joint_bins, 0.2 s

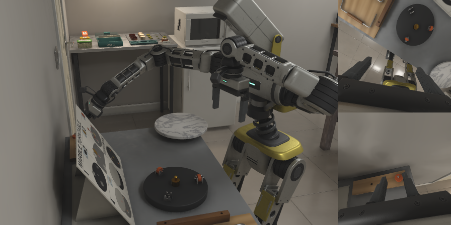R joints 95 63 -118 73 -116 32 -127, 608 -509 86, 66 -22 -72, -34 -94 -2, 38. L joints 118 40 -82 114 -59 103 -100, 328 127 322, 0 0 -100, 0 -100 0, 110. Torso joints 435. Base. Camera 1051 854 788, -51 -75 -42, -83 56 0

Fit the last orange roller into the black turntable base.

123 126 127 121 127 121 127 88 128 128 128 128 128 128 128 255 128 128 128 128
